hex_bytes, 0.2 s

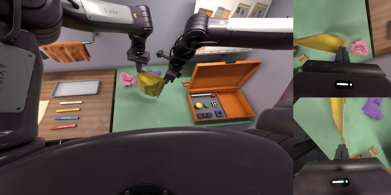R 113 448 342, -14 99 6, 42 0 91, 2. L -46 445 422, -4 100 -8, -94 -1 34, 2. Base. Head -6 62. Camera 709, 0 88 47, 100 0 0

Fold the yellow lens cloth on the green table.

8298C78247E88068AFFF56F58178008027F7891FFF800800800800800
